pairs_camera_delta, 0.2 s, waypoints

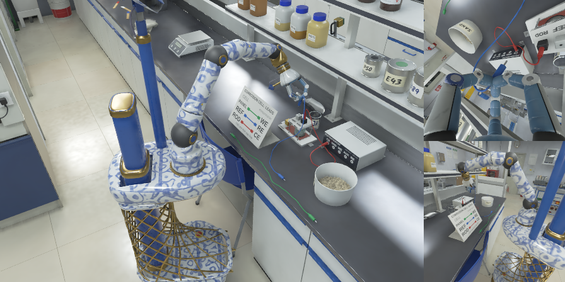R 405 -188 1676, 50 86 8, 60 -41 68, 0, tips 0 -10 133, 6 2 130, -6 6 134. Base. Camera 2022, -5 -78 -62

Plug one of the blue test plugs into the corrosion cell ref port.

position x=+20 y=-10 z=+61 rotation rx=-4.4 ry=+1.3 rz=-2.2 grip=-1 thumb thumb_x=+0 thumb_y=+12 thumb_z=-9 index index_x=-12 index_y=-6 index_z=-10 middle middle_x=+17 middle_y=-12 middle_z=-16 | base forward=+0 left=+0 turn_left=+0.0
